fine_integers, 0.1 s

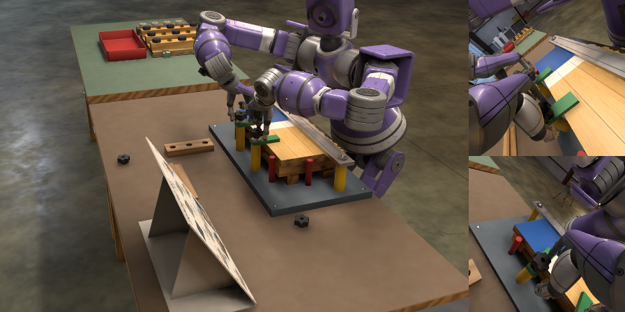R 346 -148 168, 0 0 -100, -98 -18 0, 35, tips 15 14 124, 15 83 125, 6 44 74, -10 40 66. L 363 3 167, 0 0 -100, 34 94 0, 34, tips 15 -14 124, 14 -84 126, 6 -43 74, -10 -40 66. Base. Camera 1250 1177 847, -49 -74 -46, -83 55 0
34583,-14831,16761,24077,-20132,-53,3479,1467,1375,12398,1515,8331,12513,639,4377,7375,-974,4024,6590,36319,259,16746,5387,30923,-49,3421,1501,-1430,12439,1400,-8364,12559,628,-4337,7424,-993,-4037,6556,0,0,0

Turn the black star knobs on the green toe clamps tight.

36551,-13290,16761,25014,-18952,-51,3239,1432,1364,12398,1501,7917,12503,640,4378,7387,-974,4039,6558,35980,2724,16646,3902,31190,69,3215,1521,-1380,12398,1566,-7942,12568,630,-4336,7386,-995,-4036,6567,1,13,2
